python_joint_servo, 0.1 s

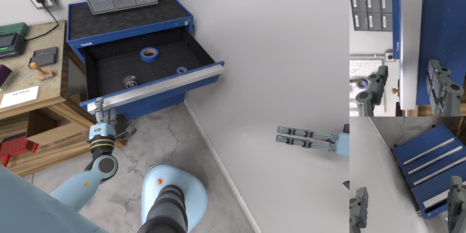R joints -10 29 102 65 -67 -27, 391 -260 114, 33 58 -75, -51 78 37, 104. L joints -38 -3 93 -127 -47 -133, 258 361 99, 79 61 -7, -6 -4 -100, 58. Torso joints 626. Camera 131 25 468, 44 18 -88, 38 -92 0
right.servo_j([-0.175, 0.514, 1.778, 1.131, -1.175, -0.478])
right.gripper.move(0.104)
left.servo_j([-0.659, -0.053, 1.620, -2.209, -0.812, -2.326])
left.gripper.move(0.058)
torso.move(0.626)

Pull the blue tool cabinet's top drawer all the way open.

right.servo_j([-0.174, 0.513, 1.779, 1.130, -1.175, -0.478])
left.servo_j([-0.737, -0.054, 1.641, -2.254, -0.843, -2.261])
